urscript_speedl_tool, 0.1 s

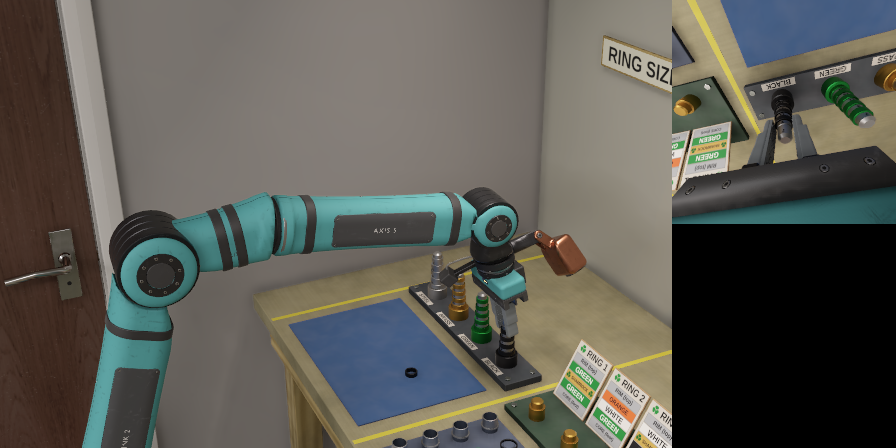R 261 907 1479, 19 98 8, -37 0 93, 24. Camera 999, -2 43 90, 100 4 0

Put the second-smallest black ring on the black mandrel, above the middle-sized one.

speedl(in_tool([0.000, 0.000, 0.000, 0.00, 0.00, 0.00]), a=5)
rq_move(168)
